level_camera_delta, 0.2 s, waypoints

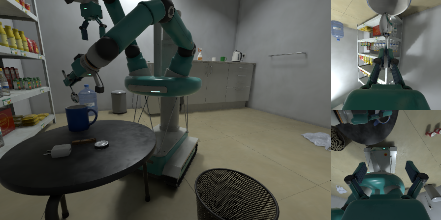R -314 -133 715, 0 100 0, -91 0 42, 96. L -376 44 605, -80 49 34, -39 1 -92, 7. Camera 709, 0 25 97, 100 -1 0

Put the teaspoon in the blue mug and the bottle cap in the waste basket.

R500500500 L504533499500500500501
